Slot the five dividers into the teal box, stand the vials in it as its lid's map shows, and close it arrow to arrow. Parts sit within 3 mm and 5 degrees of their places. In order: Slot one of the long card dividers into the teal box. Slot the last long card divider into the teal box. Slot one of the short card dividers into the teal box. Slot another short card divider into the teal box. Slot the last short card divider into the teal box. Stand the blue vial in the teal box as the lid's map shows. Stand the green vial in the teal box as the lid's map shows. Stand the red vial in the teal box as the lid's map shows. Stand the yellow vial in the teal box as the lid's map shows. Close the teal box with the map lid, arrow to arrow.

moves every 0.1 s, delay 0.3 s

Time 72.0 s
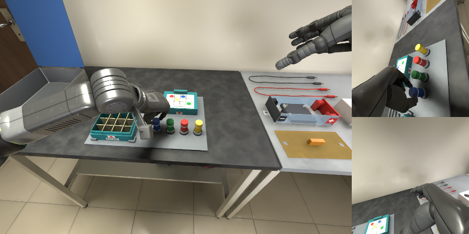C546 R557532326446567550558487580096t515488623i521606624m504606625r487607622l472604602e630544252 L484594337483595525419502441010t515470624i515434625m507456574r490460565l479461559e399566287

L499493499m500500497r500500497l501499497
L499486500501499500500t501489497i501510498m500500497
L496476501501498500500m500500497r500500497l500500498
L491471502500497500500m500500497r500499497l500500498
L480472505500493500500
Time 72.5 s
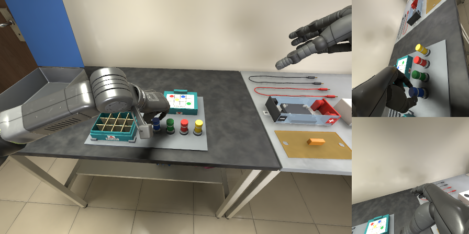C546 R557532326446567550558487580096t515488623i521606624m504606625r487607622l472604602e630544252 L484592337483595526420502441009t515469624i515435625m507456569r490460561l479460555e399565288

L469480509500489500500m500500497r500499498l500499498
L458489513500485500500
L451495515500483500500m500499497r500499498
L451499515500483500500e480497484
L455501514500484500500t501490497r499499499l500499499e482497485
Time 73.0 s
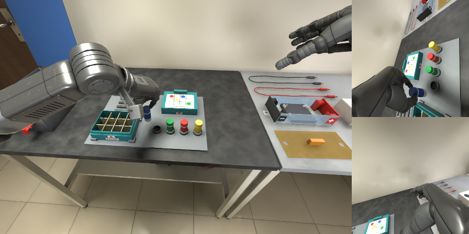C546 R557532326446567550558487580096t515488623i521606624m504606625r487607622l472604602e630544252 L473582340480595523429502430009t515469624i515434625m507456565r490459558l479459552e395560285

L468501510500488500500
L480501506500493500500
L491501502
hold
hold
